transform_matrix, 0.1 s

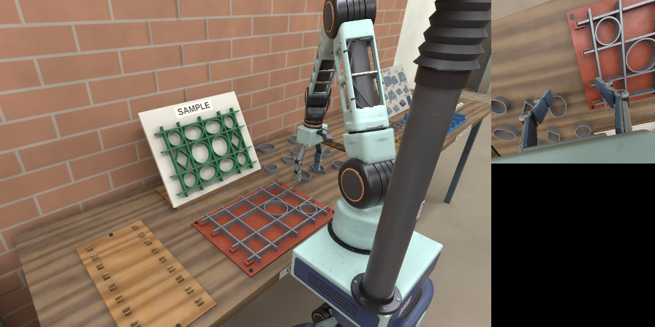R 368 -244 90, 0 0 -100, 0 100 0, 99. Base. Camera -206 577 650, 66 -59 -48, -67 -75 0
matrix: -1.000 0.001 0.005 0.368 0.001 1.000 -0.004 -0.244 -0.005 -0.004 -1.000 0.090; gripper: 0.099
base: 0.000 0.000 0.000

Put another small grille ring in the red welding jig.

matrix: -1.000 0.001 0.004 0.368 0.001 1.000 -0.004 -0.244 -0.004 -0.004 -1.000 0.090
base: 0.003 -0.034 0.000
